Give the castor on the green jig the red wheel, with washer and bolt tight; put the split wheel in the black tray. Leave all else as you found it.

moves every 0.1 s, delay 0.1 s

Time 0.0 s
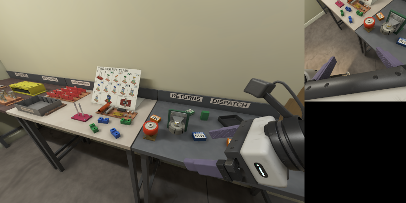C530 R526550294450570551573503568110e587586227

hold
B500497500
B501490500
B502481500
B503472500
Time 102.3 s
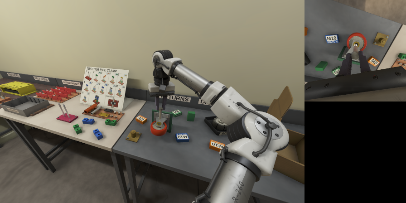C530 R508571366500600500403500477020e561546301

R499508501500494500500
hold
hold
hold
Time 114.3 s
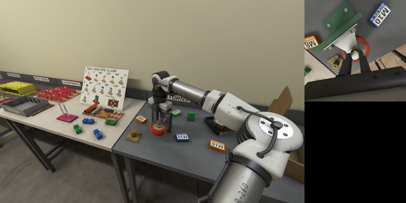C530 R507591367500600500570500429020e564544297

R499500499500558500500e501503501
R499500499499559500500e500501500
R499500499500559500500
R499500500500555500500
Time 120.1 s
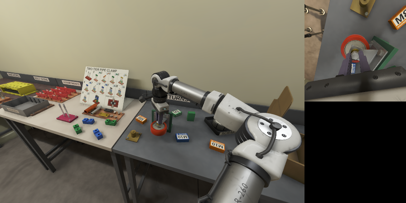C530 R506592367500600500476500597020e564545297

R500500500500558500500e499496499
R500500500500558500500e500500500
R500500500500558500500
R500500500500558500500e500502501
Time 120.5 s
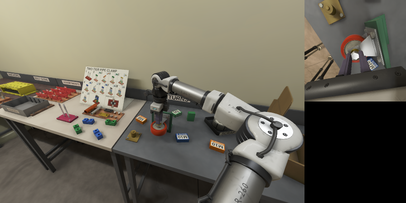C530 R507592367500600500553500585020e564544297

R500500499500559500500e500500500
R500500499500559500500e501503501
R500500499500558500500e500501501
R500500499500558500500e499499500
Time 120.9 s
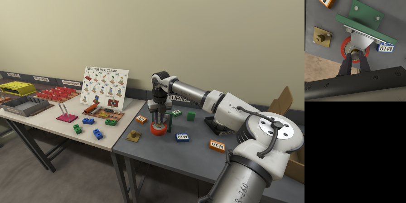C530 R507592367500600500598500519020e564544296

R500500499500558500500e500501501
R500500499499558500500
R500500499499558500500e500502502
R500500499500559500500e499499500
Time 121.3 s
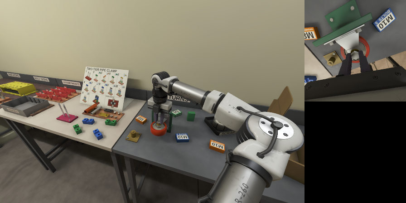C530 R507592367500600500582500443020e564544296

R499500499500558500500e500503501
R499500499499558500500e499500501
R499500500499558500500
R500500500500558500500e499499501
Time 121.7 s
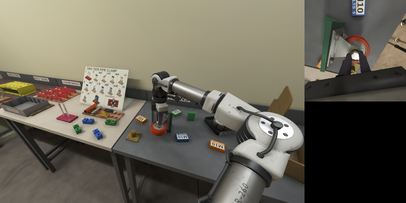C530 R506592367500600500515500401020e564544296

R500500500500555500500e500501501
R500500500499536500500
R499500500500515500500
hold
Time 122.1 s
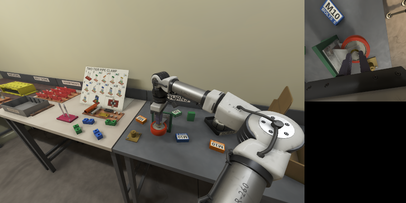C530 R507592367500600500455500410020e564543296

hold
R500500500500500500513
hold
hold
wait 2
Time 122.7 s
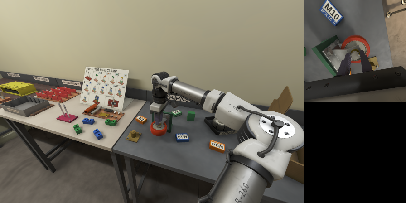C530 R507592367500600500455500411033e564543296

hold
R500500500500496500500
R500500500500478500500
R500500500500457500500
R499500500500445500500
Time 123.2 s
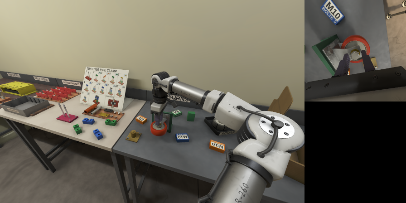C530 R507592367500600500465500406033e564544296

R500500500500442500500e502518508
R499500500500442500500
R500500500500442500500
R500500500500442500500
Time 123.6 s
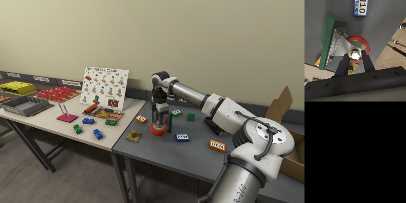C530 R506592367500600500541500409033e565550299

R500500500500442500500e500504502
R500500500500442500500
R501500500500442500500e500501500
R500500500500442500500e500496498
